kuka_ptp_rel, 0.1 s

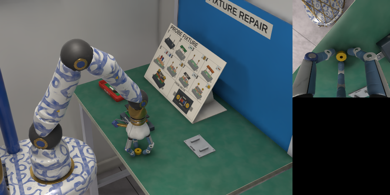R joints 29 18 30 131 -15 34 -11, 393 -8 18, -1 1 -100, 92 40 0, 38, tips 0 -27 147, 24 13 147, -24 13 146. Torso joints 498. Base. Camera -8 -1093 1131, 30 75 -60, 93 -37 0

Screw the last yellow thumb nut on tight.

GRIP(37.2)
SET_thumb({thumb_x 0.0, thumb_y 1.5, thumb_z 0.0})
SET_index({index_x -2.1, index_y -0.3, index_z 0.0})
SET_middle({middle_x 1.0, middle_y -0.9, middle_z -0.3})
